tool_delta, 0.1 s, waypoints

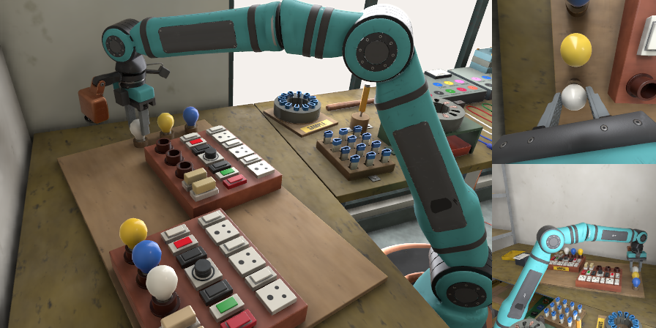R -266 502 904, 0 100 0, 74 0 -67, 44. Base. Camera 568, 2 56 83, 100 -3 0

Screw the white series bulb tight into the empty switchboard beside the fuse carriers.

R500501491500500500498 B500500500
